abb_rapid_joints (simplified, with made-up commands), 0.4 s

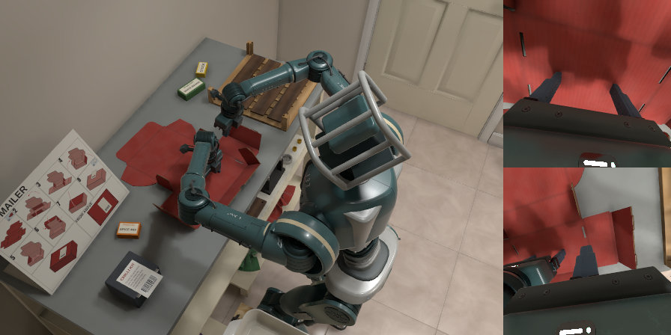R joints 99 31 -99 91 -92 80 -120, 533 -126 120, 20 1 -98, 0 -100 -1, 0. L joints 88 10 -102 72 -88 77 -118, 514 12 15, 1 0 -100, 0 -100 0, 91. Torso joints 369. Base. Camera -162 762 1365, 34 -51 -79, -84 -55 0
T_ROB_R: MoveAbsJ [98.6,31.5,-98.5,91.2,-92.3,79.8,-119.5], v10, fine, tool0;
T_ROB_R: g_MoveTo 0.0;
T_ROB_L: MoveAbsJ [87.8,9.5,-102.5,71.6,-88.4,77.0,-118.0], v10, fine, tool0;
T_ROB_L: g_MoveTo 90.6;
Set_torso [369.1];
Set_base [0.0,0.0,0.0];

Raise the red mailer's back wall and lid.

T_ROB_R: MoveAbsJ [95.3,22.2,-98.8,68.3,-95.9,72.6,-131.8], v300, fine, tool0;
T_ROB_R: g_MoveTo 0.4;
T_ROB_L: MoveAbsJ [86.9,8.8,-103.3,70.8,-88.8,76.9,-118.4], v20, fine, tool0;
T_ROB_L: g_MoveTo 91.1;
Set_torso [367.5];
Set_base [0.0,-0.1,0.0];
